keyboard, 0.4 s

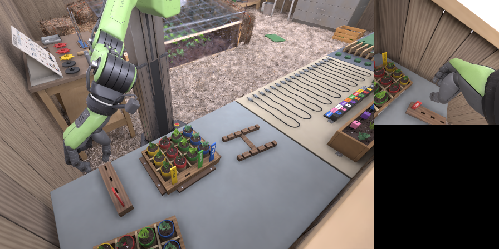R -230 385 272, 0 100 -9, -83 -5 -56, 28, tips 15 25 124, 23 68 126, 6 68 125, -10 40 66. Base. Camera 1485, -1 69 72, 100 2 0

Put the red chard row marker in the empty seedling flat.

> f10
